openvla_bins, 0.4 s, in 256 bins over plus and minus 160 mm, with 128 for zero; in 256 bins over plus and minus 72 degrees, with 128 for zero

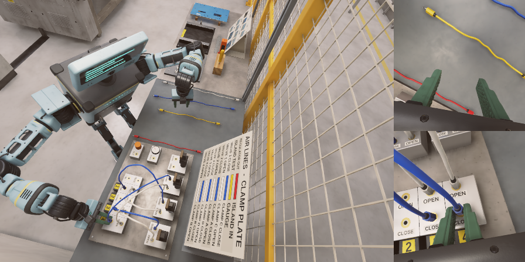R -403 403 858, 51 55 66, -21 82 -53, 15. L -89 -148 1084, -13 43 89, 98 -5 17, 58. Base. Camera 1062, 11 -51 -85

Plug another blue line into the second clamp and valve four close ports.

128 129 130 128 128 128 0 128 128 128 128 128 128 134 128 128 128
